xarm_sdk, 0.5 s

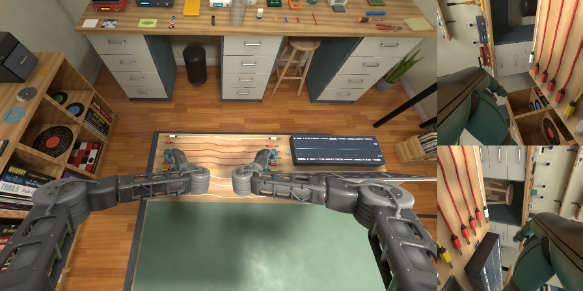R 466 -239 137, -1 -84 -54, 100 -2 1, 72, tips 15 -12 123, 16 106 124, 6 44 74, -10 40 66. L 469 224 133, -1 85 -53, -100 -1 1, 72, tips 15 12 123, 16 -106 124, 6 -44 74, -10 -40 66. Base. Head 0 65. Camera 221 0 840, 42 0 -91, 0 -100 0
right.set_servo_cartesian([465.7, -238.7, 136.5, 178.9, 57.6, 88.0])
right.set_gripper_position(636)
right.move_thumb(15.1, -12.3, 123.0)
right.move_index(15.5, 105.5, 123.8)
right.move_middle(5.9, 43.6, 74.2)
right.move_ring(-10.1, 40.1, 66.2)
left.set_servo_cartesian([468.9, 223.6, 132.8, 179.2, 58.0, -90.3])
left.set_gripper_position(636)
left.move_thumb(15.1, 12.3, 123.0)
left.move_index(15.5, -105.5, 123.8)
left.move_middle(6.4, -43.6, 74.1)
left.move_ring(-9.7, -39.9, 65.9)
base.move(0.0, 0.0, 0.0)
head.move(-0.1, 65.1)

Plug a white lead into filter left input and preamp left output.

right.set_servo_cartesian([440.7, -238.7, 125.4, 179.3, 56.4, 87.9])
right.set_gripper_position(493)
right.move_thumb(15.1, -0.3, 124.0)
right.move_index(15.5, 94.5, 124.8)
right.move_middle(5.9, 43.6, 74.1)
right.move_ring(-10.2, 40.0, 66.5)
left.set_servo_cartesian([444.0, 224.5, 121.5, 179.3, 57.0, -90.3])
left.set_gripper_position(493)
left.move_thumb(15.1, 0.3, 124.0)
left.move_index(15.5, -94.5, 124.8)
left.move_middle(6.1, -43.6, 73.9)
left.move_ring(-9.7, -39.9, 65.8)
base.move(0.0, -0.3, 0.0)
head.move(0.1, 65.0)
